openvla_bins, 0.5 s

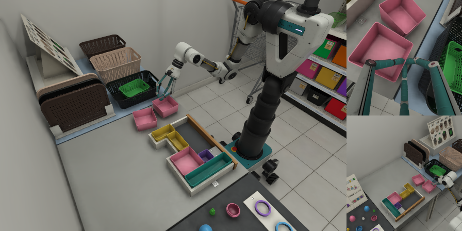R -74 -96 1195, -45 82 35, -59 -57 57, 0, tips 0 -6 198, 3 3 199, -4 3 198. Base. Camera 829, 0 -71 -70

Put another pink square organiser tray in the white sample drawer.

157 133 59 125 131 127 81 128 128 128 128 128 128 128 128 128 128 128 128
